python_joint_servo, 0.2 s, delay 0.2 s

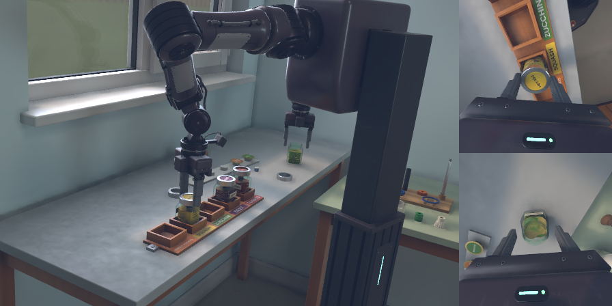R joints 91 60 -125 87 -56 2 -14, 460 -392 899, 0 0 -100, -75 -67 0, 74. L joints 52 92 -96 133 -54 -27 -156, 226 326 911, 0 0 -100, -99 13 0, 55. Torso joints 853. Base. Camera -721 1137 1421, 68 -67 -29, -68 -73 9
right.servo_j([1.580, 1.042, -2.177, 1.516, -0.975, 0.034, -0.246])
right.gripper.move(0.074)
left.servo_j([0.910, 1.607, -1.679, 2.319, -0.941, -0.476, -2.721])
left.gripper.move(0.055)
torso.move(0.853)
base.move(0.000, 0.000, 0.000)

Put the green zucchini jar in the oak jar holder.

right.servo_j([1.488, 0.993, -2.177, 1.441, -0.894, 0.033, -0.249])
left.servo_j([0.905, 1.605, -1.675, 2.317, -0.940, -0.476, -2.840])
left.gripper.move(0.041)
